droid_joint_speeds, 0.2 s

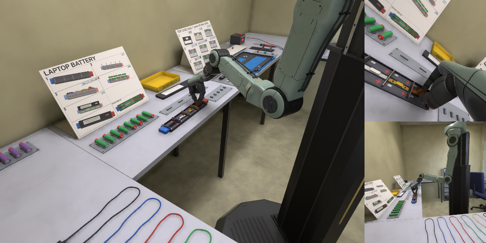R joints 71 3 102 7 -70 -19, 275 -467 796, -9 -2 -100, 59 -81 -4, 0, tips 19 44 148, 22 66 150, 8 54 76, -14 51 67. Torso joints 673. Base. Camera 509 555 1334, -13 -84 -54, -99 16 -2

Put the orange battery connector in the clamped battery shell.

[-0.01, 0.00, -0.04, 0.00, 0.04, 0.00, 1.00, 0.000, 0.000, 0.000, 0.000, 0.000, 0.000, 0.000, 0.000, 0.000, 0.000, 0.000, 0.000, 0.000, 0.000, 0.000, 0.00]
